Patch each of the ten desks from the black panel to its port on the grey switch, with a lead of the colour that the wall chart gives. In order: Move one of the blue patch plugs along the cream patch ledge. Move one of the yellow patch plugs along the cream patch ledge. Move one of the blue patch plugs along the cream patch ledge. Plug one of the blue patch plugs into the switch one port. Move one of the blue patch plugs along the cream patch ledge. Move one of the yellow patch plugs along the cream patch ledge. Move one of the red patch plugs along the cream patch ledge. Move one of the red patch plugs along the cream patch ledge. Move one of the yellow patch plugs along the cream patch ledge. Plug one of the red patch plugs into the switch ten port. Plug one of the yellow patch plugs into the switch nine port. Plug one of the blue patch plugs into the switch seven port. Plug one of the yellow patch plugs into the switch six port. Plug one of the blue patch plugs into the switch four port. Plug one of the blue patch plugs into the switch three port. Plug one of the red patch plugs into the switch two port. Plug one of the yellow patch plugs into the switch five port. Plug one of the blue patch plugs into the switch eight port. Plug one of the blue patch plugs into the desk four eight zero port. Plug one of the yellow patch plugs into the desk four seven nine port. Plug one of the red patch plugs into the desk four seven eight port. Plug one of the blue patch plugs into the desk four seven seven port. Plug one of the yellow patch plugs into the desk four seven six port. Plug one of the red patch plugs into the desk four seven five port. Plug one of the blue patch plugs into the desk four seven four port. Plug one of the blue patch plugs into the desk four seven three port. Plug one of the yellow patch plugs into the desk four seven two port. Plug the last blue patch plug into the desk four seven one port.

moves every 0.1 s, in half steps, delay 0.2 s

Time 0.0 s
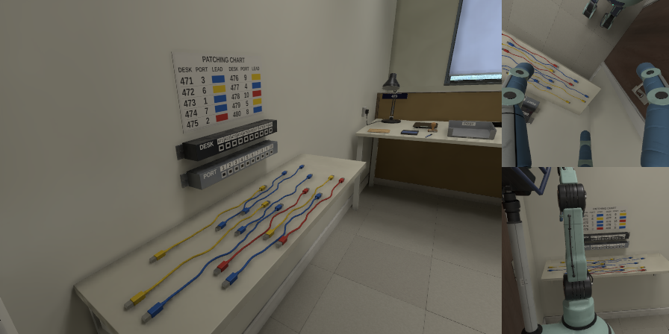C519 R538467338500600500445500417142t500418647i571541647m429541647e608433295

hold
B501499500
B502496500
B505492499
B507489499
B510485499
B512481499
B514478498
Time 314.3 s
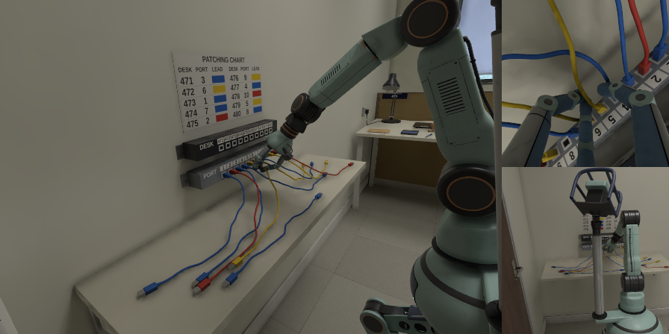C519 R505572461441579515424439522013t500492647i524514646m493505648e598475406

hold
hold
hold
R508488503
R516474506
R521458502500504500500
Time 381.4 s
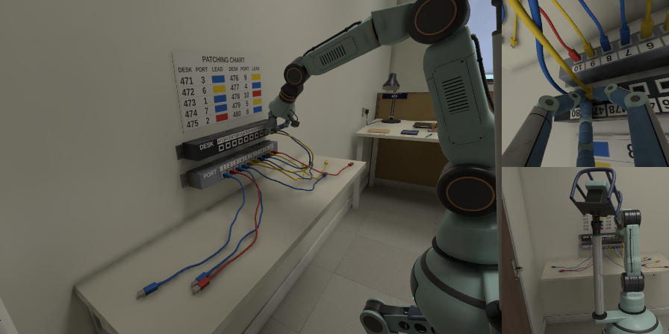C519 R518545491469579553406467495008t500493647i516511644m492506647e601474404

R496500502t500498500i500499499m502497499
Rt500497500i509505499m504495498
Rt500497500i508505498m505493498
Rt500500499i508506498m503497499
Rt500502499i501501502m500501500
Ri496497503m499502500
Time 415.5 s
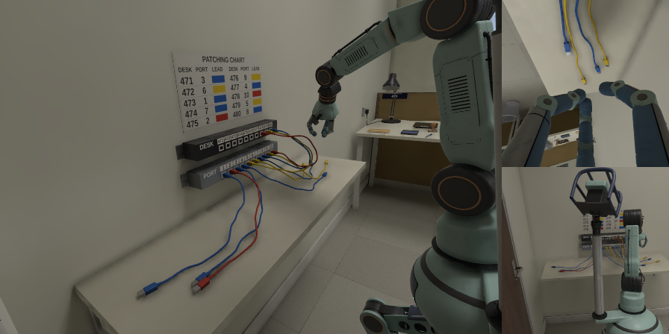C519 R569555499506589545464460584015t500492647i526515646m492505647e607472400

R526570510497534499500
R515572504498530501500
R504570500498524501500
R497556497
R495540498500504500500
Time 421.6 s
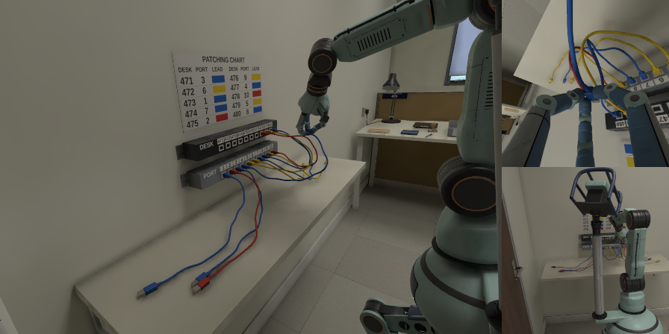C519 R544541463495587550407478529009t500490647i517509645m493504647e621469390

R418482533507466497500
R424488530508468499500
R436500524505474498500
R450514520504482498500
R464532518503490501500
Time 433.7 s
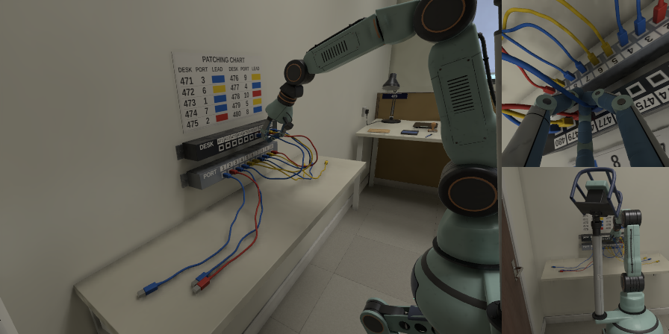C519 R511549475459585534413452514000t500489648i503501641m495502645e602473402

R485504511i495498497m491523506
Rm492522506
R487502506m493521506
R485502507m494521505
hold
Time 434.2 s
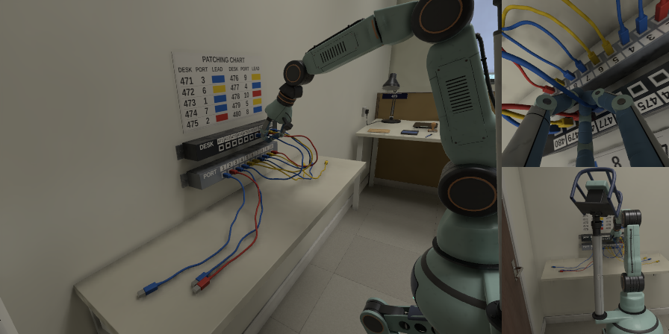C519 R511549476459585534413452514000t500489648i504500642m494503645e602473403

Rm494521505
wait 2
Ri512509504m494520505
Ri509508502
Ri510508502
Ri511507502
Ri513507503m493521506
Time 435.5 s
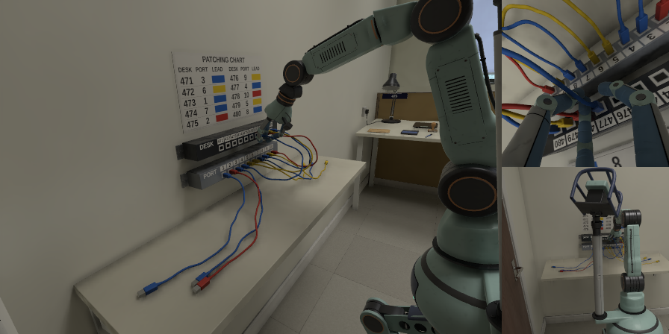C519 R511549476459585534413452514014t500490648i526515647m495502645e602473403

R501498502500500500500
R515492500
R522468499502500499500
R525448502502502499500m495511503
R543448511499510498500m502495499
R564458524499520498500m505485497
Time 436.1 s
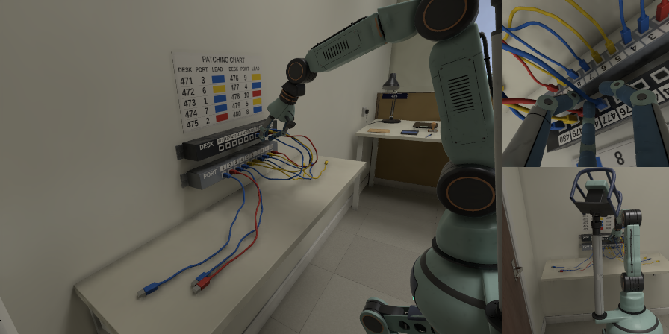C519 R514546476459584534413452514023t500492647i526515647m489517649e604472401

R582468535498528496500m505486497
R587476542498530496500m504492498
R589482550498532496500m502496499
R584490554497532497500
R577506564497534497500
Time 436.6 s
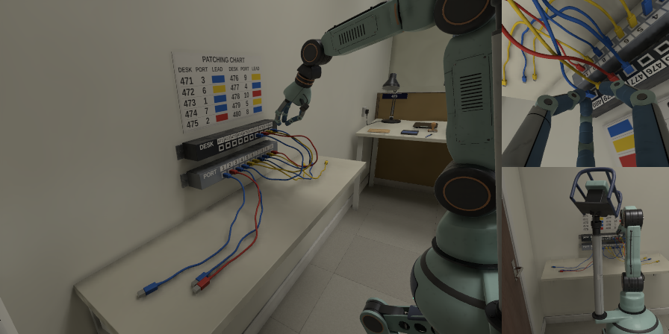C519 R532536483467585540417454530016t500492647i526515647m492506647e611470395

R571524569498532496500
R564544570498532496500
R559556563498534496500
R558562559498534496500
R559564561498532496500
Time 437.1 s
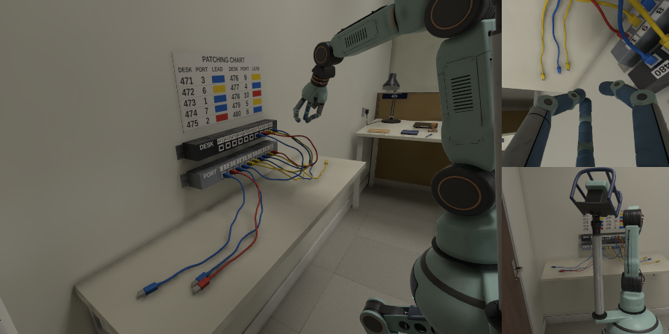C519 R554541502484588545430457558015t500492647i526515647m492505647e607472401

R559566561497532499500
R559566561497534499500
R556564560497532499500
R556564560499532498500
R556564560499532498500
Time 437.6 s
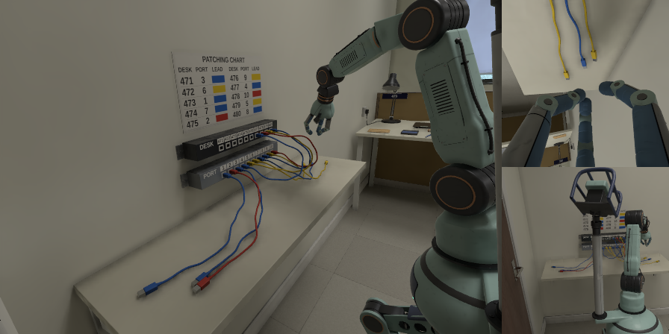C519 R569557517498589545449460576015t500492647i526515647m492505647e602475412

R555564558497532499500
R549566555497528499500
R540562544499522498500
R522552525500514500500
R508540507
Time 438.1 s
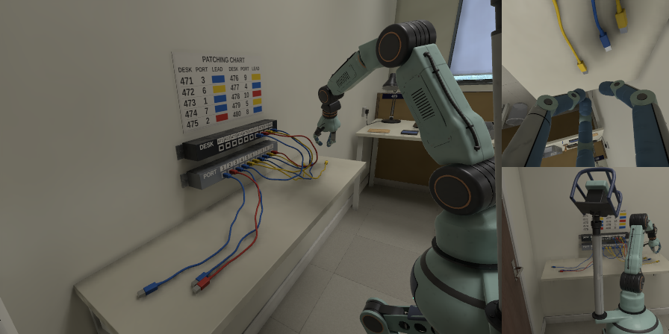C519 R584575534511590541472463589015t500492647i526515647m492505647e599484430

R502522499
R500508500
hold
hold
R499510498
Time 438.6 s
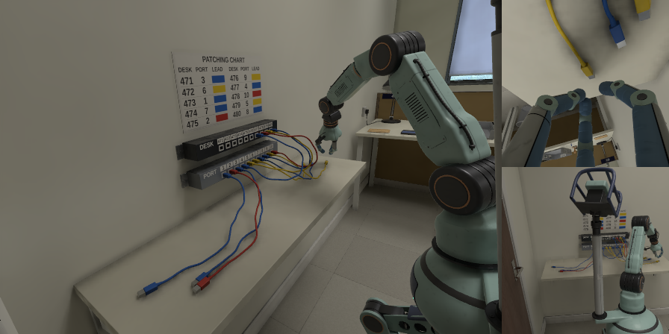C519 R587584537514590540478463590015t500492647i526515647m492505647e598488436

R497522499
R498536501497500499500
R498544501
R498542501498502501500
R498532501
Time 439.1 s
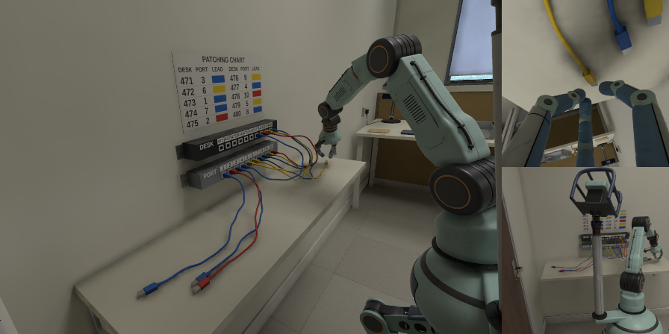C519 R587589537514591539478464591015t500492647i526515647m492505647e598489438

R500522500
R499516498
hold
hold
hold
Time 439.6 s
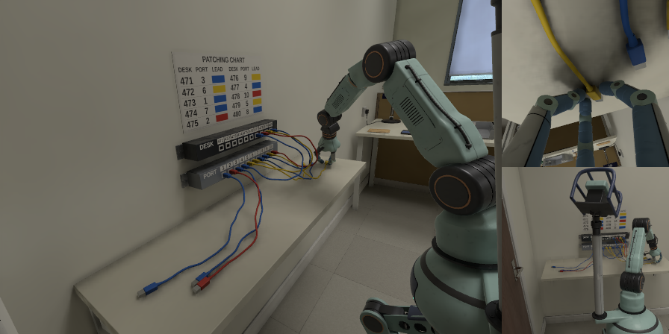C519 R586596537514591539479465591015t500492647i526515647m492505647e596492441

Ri492496502
Ri484491494
Ri483490493
Ri483490491
Rt500502499i484490491m502500499
Rt500504498i485489491m503501499
Rt500505497m505502498
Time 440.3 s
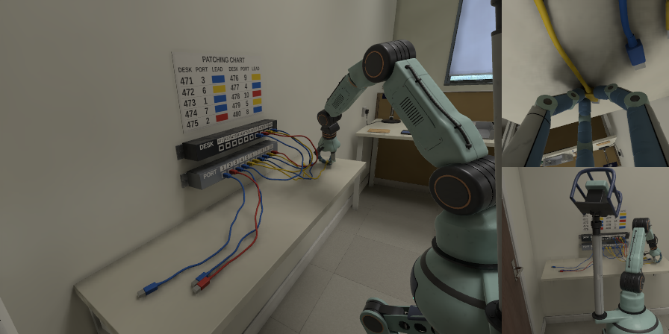C519 R586596537514591539479464591010t500490647i517511645m492503647e596492441

Rt500507496m507503498
Rt500508495m508504497
hold
hold
hold
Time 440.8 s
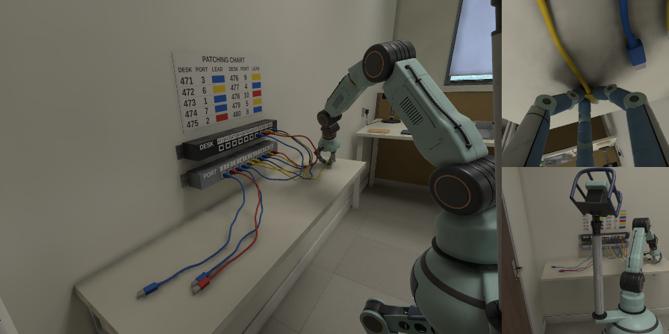C519 R586596537514591539479465591009t500491647i516511645m492504647e596492441

R500496500
R500490500
R500478500
R500464496
R497452484499496498500
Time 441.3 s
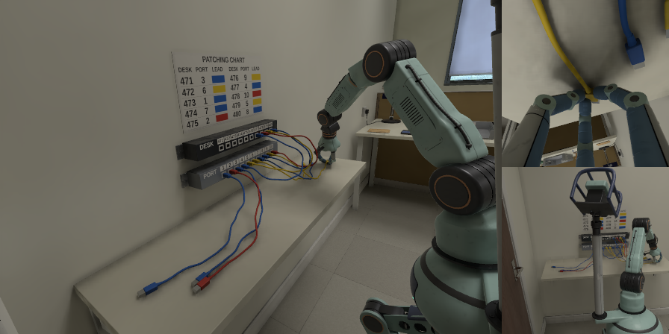C519 R586595537514591539479464591009t500491646i517511645m492504646e597492440

R494446468498490496500
R488452440499482494500
R484456417499474492500
R484460406498472490500
R483462404498472490500
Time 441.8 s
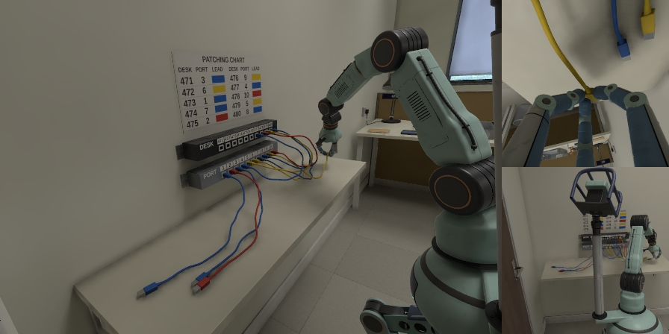C519 R585583529513591540471465589009t500491646i517511645m492504646e598485431

R480462403498470490500
R480462403498470490500
R479464404499472492500
R477464405500472491500
R472462409500472491500
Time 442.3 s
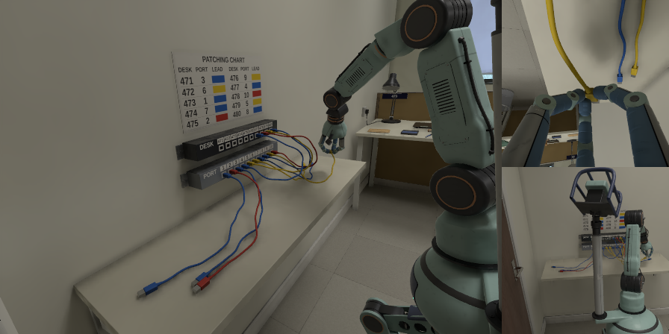C519 R580572503510590543444469577009t500491646i517511645m492504646e604474407

R464458411500470491500
R458456418500470491500
R451454421500470491500
R445454426502472490500
R441454432503472492500
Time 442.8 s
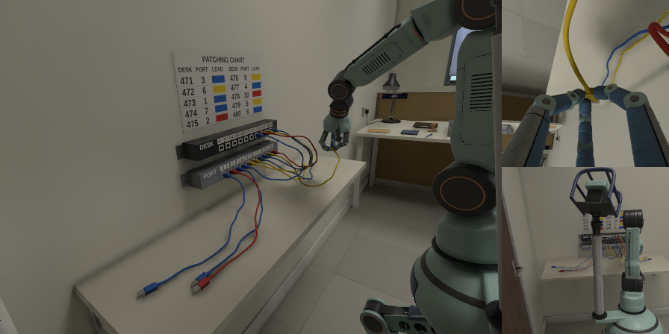C519 R570560476505588547421474556009t500491646i517510645m492504646e620469385

R435454439503472492500
R433454449503472492500
R428458462504472494500
R420460475504470494500
R416466490504470494500
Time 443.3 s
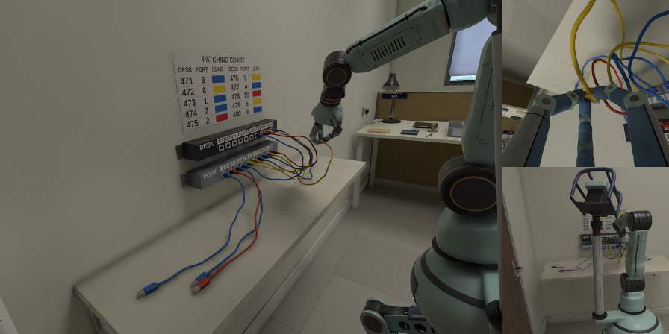C519 R556548461499586551409478535009t500491646i517510645m492504646e627469386

R414468504506472495500
R411472516506472495500
R409476526506472495500
R409480532507474497500
R416484532508474499500
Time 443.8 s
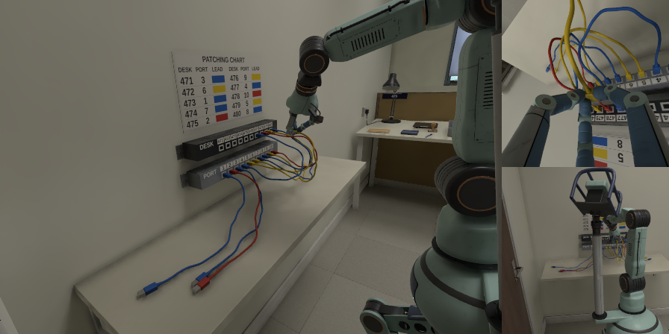C519 R530538460489583554401484505009t500491646i517510645m493504646e614470395

R429498528506478499500
R446516522504486500500
R464532517503492501500
R477542513
R487538510
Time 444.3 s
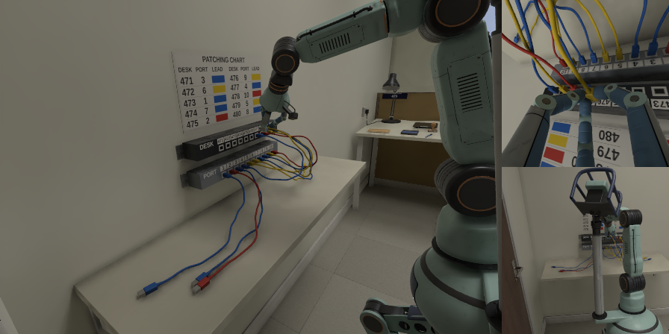C519 R512537467482581556402486487009t500491646i517510645m493504646e603473400

R493528508
R497516503500500500500
R500506500
hold
hold
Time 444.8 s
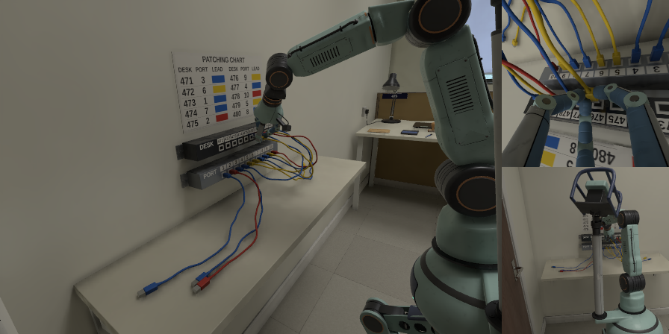C519 R508546469481581556402486486009t500491646i517510645m493504646e598474402

R497500503498502505500
R493498508495504509500
R491498509495504509500
R489498509496504506500
R492500506
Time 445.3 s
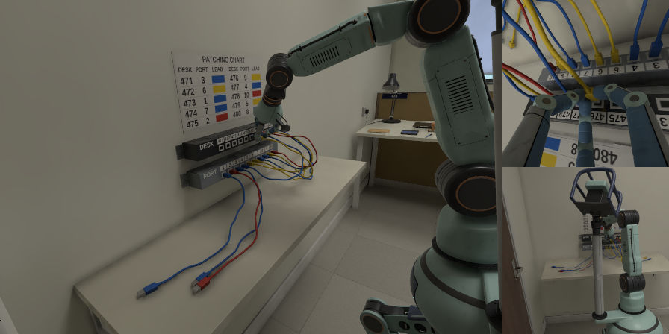C519 R507545470478581554402482488009t500491646i517510645m493504646e598474402

R494500505
R494500505
R494500505
R493500503
R491500504t500502501m500500501
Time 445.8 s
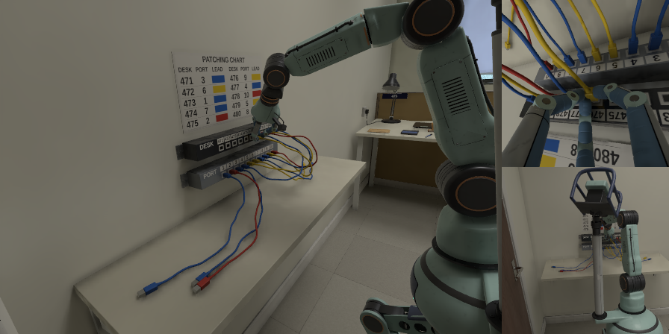C519 R505545472478581554403480490009t500491646i517509645m493504646e596475403

R491502504t500503501m500501502
R491502504t500506500
R491500504t500510497m501504502
Rt500514494m502507501
R498502501t500516490m502508500
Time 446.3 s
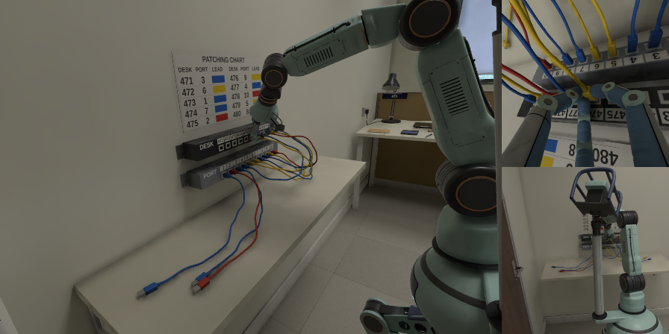C519 R503545472478581554403480490009t500488650i517507644m492502647e595476404

R504502498
hold
Rt500500499m501499499
Rt500499499m502498498
Rm504498499
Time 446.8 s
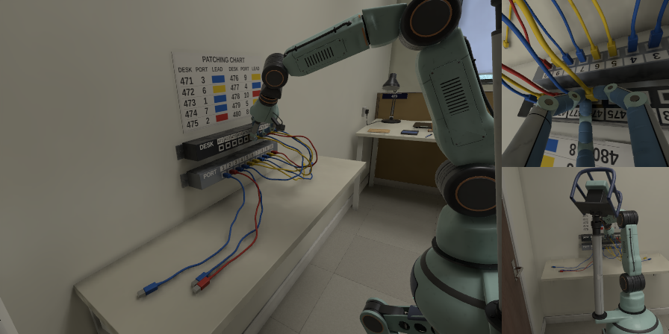C519 R504545472478581554403480489009t500492647i517510645m492505647e595475403

Rt500503498m505499499
Rt500507497i503502499m507501499
Rt500510496i509506499m507503499
Rt500513495i508505498m507505499
Rt500509496i508504498m506504498
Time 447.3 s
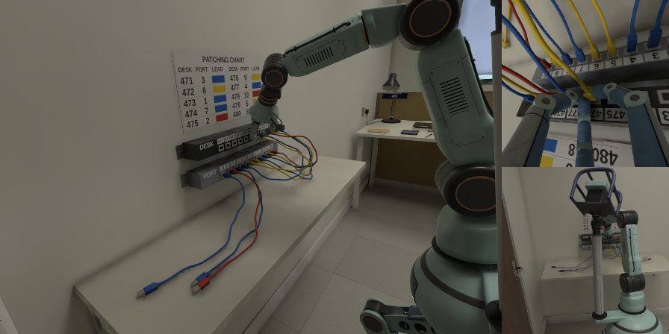C519 R503545472477581554403480489010t500490647i519510644m493503647e595475403

Rt500501500i501500501m502501499
Rt500498500i496498503m500499499
Rt500498501i493497503m499498500
Rt500499500i495498502
hold
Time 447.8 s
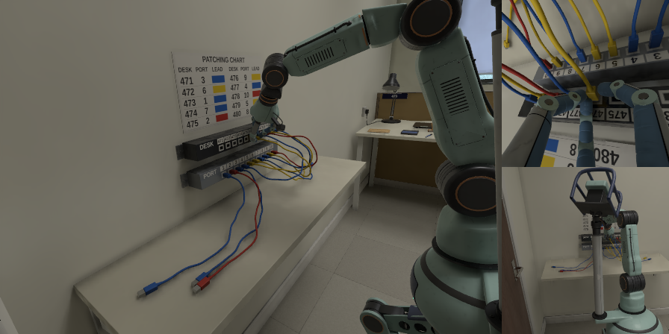C519 R504545472478581554403480490012t500493646i524513645m494505647e595475403

Ri498500501
Ri497499501m500499499
Ri496499501
Rt500502499i495499499
R502500499
R507498497497502503500t500503499i496498497m501500500
R515496493493504508500
R521498488486506513500
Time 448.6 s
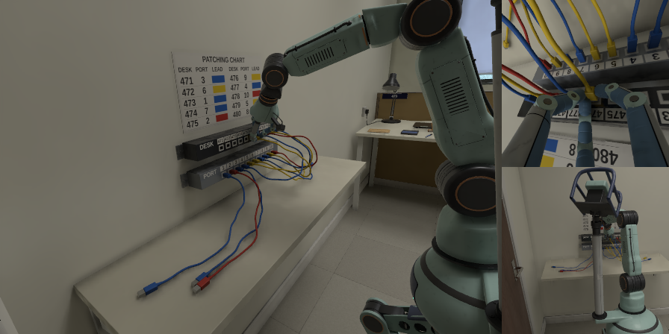C519 R504545472477581553403480490010t500492647i519512647m492504646e595475403

R523504487480508518500
R518510492474508520500t500499500i504499501
R512512497472506520500i504501501
R505514502473504519500i503501501
R503514503477504517500
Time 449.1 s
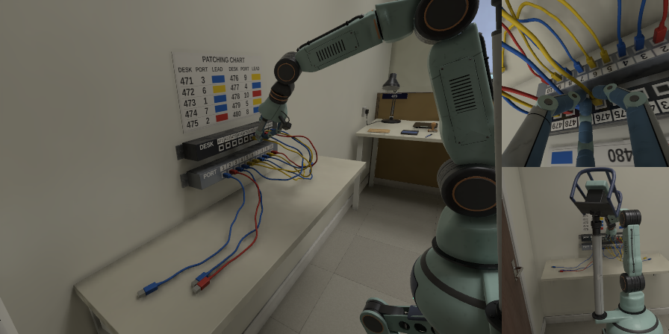C519 R509546469468586540407465501009t500492647i518510646m493505647e602473401

R499516498487506515500
R495516494496508511500
R494512492501508506500
R497508493503506503500
R498504496
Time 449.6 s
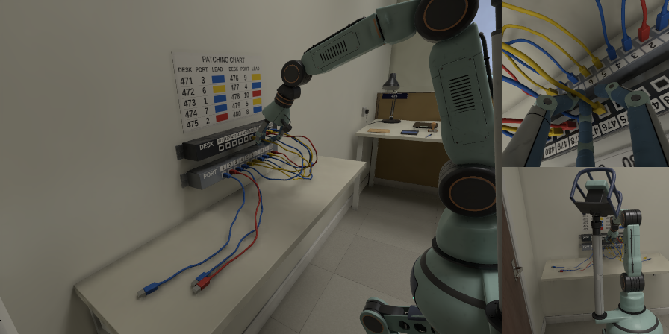C519 R508551468459586531412453512010t500492647i520511646m493504647e603473401

R499502498501500502500
hold
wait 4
Ri493497501
Ri487493496
Ri486492495
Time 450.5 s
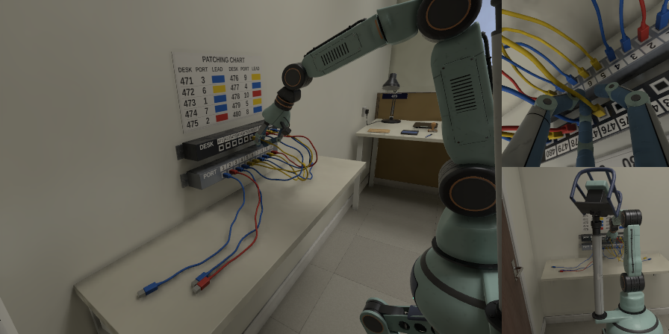C519 R508551467458584533413452512010t500492647i520511646m493504647e603473401

Ri486492493
Ri489494495
hold
hold
hold
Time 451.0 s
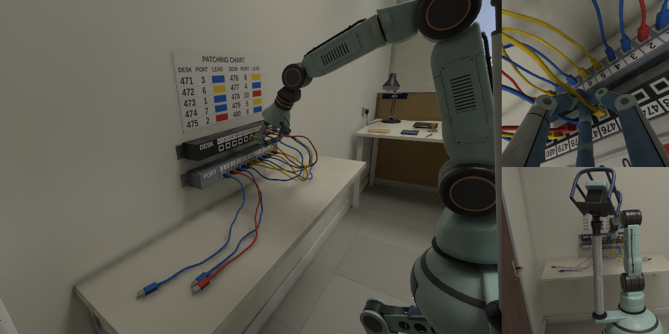C519 R508551467458584533413452512000t500491647i505503642m492504647e603473401

Rm503501499
Rm505501499
Rm506502498
Rm506502498
Rm507501497
R497494499500502500500
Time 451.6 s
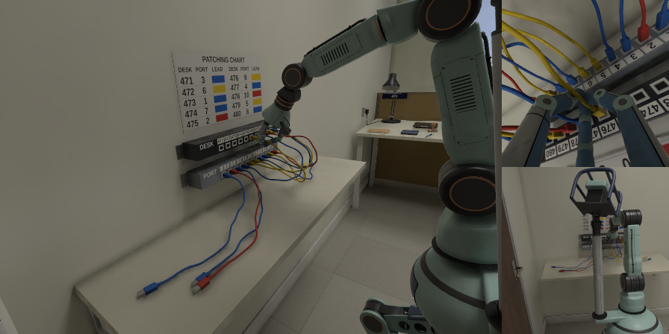C519 R508551468458584533413452512000t500491647i504502642m493504647e603473401

R496490500
R496490500
R496492500m503500499
R496494500m501500499
R494496501m500501500
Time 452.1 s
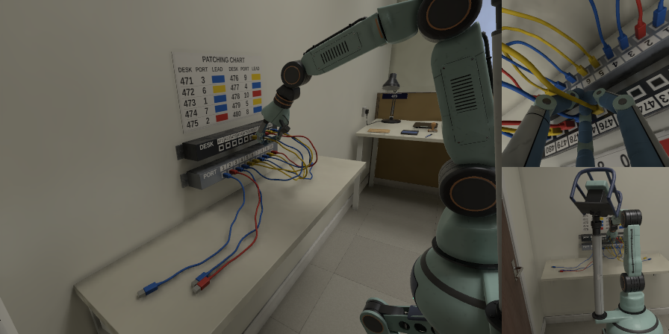C519 R507549467458584533413452513000t500490647i504501642m493503646e603473401

hold
Rm502503500
R498498501500500500500m503506500
Rm504508501
Rm505510501
Rm505511500
Rm505512500
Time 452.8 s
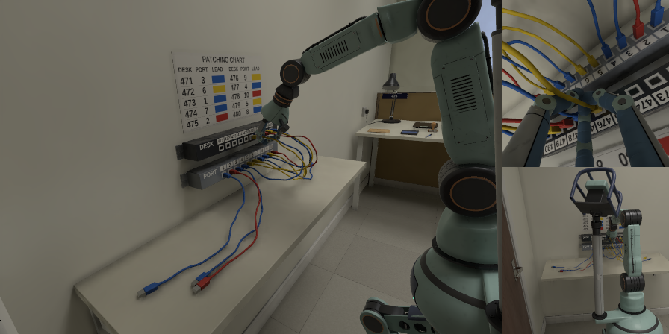C519 R507549467459585533413452514000t500490647i504502642m493503647e603473401

Rm504512500
R494498501m504513500
R492498501
R488498503m503513500
Rm503514500
R489498505m502516501
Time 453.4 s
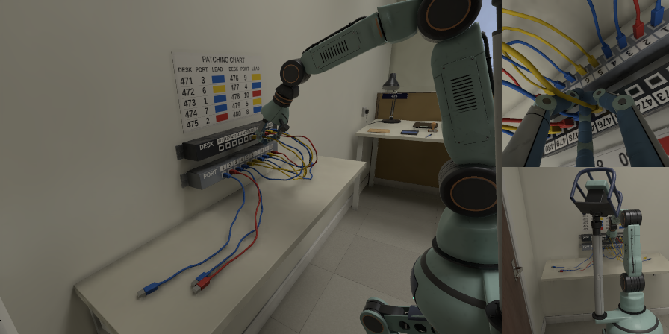C519 R507549467459585533413452514000t500490647i504502642m494503646e603473401

R490500507m501517502
Rm500518503
R490502507m499519504
R491504509
R489504509i493498496m498519504
R485502511m496520504
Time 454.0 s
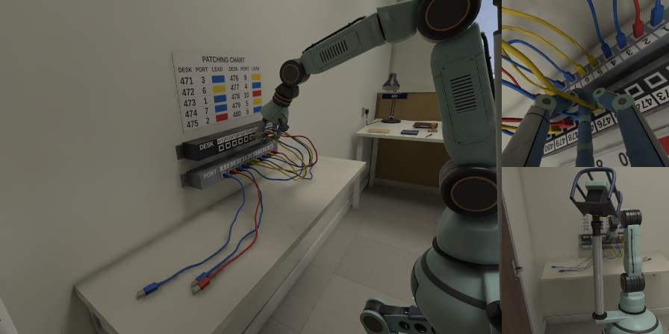C519 R507549467459585533413452514000t500490647i505501642m494502646e603473401

Rm495520505
R487502510m493522505
R485502511m492523505
Rm490524505
Rm490524505
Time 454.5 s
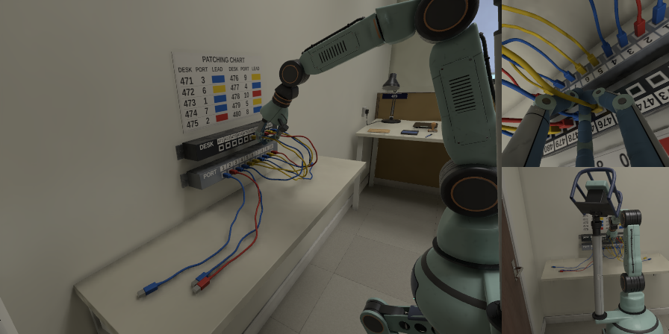C519 R507549468459585533413452514000t500489647i505500642m495502646e602473402

hold
Rm491523505
Rm492523505
Ri508506505
Ri510507502m493522505
Ri510507502m494522505
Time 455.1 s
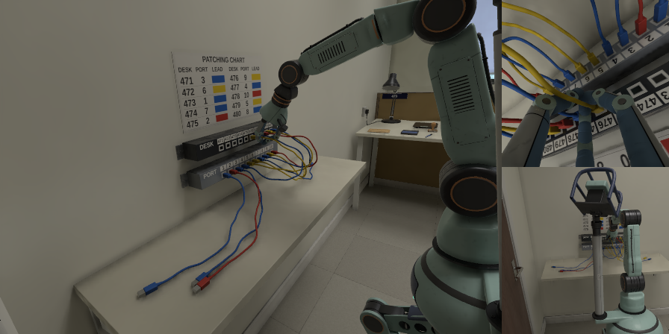C519 R506549469459585533413452514000t500489647i504501642m492504647e602473402

Ri510506501m494521505
Ri512507502
Ri511507502m494521504
Ri508505501
hold
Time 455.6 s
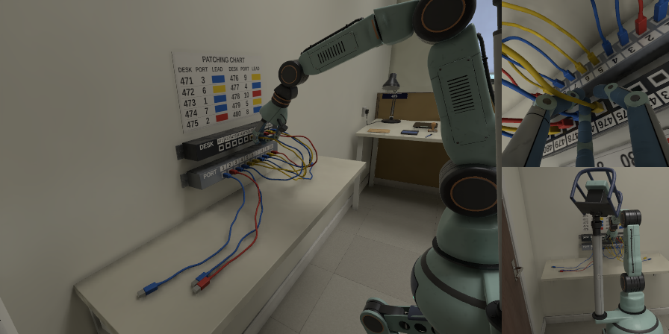C519 R506549469459585533413452514011t500491647i520511646m493503647e602473402

Rm493522503
hold
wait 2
R503496501500500500500m494521505
R514488502m496520505
R518464501m498516504
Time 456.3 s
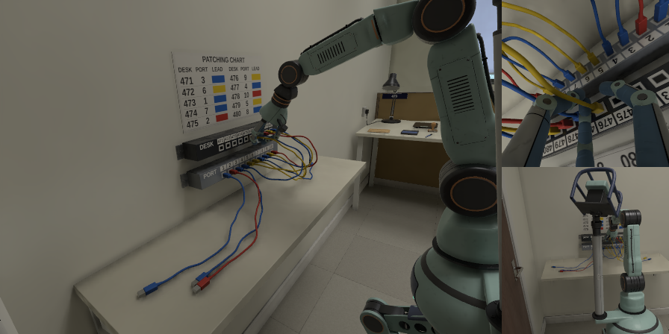C519 R506550469459585533413452514016t500491647i526515647m493504646e601473402

R516438497500498500500m499509503
R508432490499486498500m503497499
R500444480499474498500m503487497
R490468458499466498500m502487497
R483496438498464496500m501492498
